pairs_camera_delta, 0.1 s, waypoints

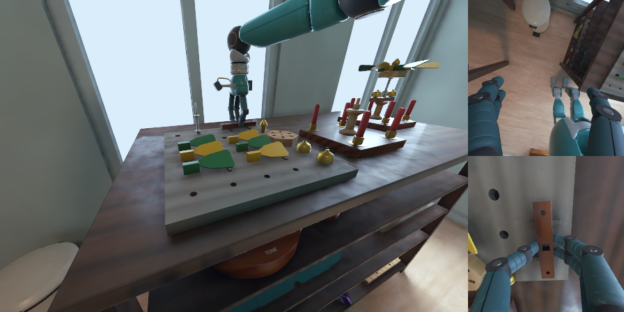R 16 -123 555, 0 91 41, -38 -38 84, 19, tips 0 -19 145, 12 17 147, -12 18 146. L -413 -148 13, 0 91 42, 82 -24 52, 126, tips 0 75 145, 12 -74 147, -12 -74 147. Base. Head -35 25. Camera 170, 0 -91 -42

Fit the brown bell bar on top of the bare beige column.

R: rotation rx=+0.2 ry=+0.3 rz=+0.3 grip=-16 thumb thumb_x=+0 thumb_y=+15 thumb_z=-7 index index_x=+0 index_y=-13 index_z=-5 middle middle_x=+0 middle_y=-11 middle_z=-4 | L: position x=+0 y=+0 z=+0 rotation rx=+0.2 ry=-0.1 rz=+0.1 | base forward=+0 left=+0 turn_left=+0.0 | head pan=+0.1 tilt=+0.0
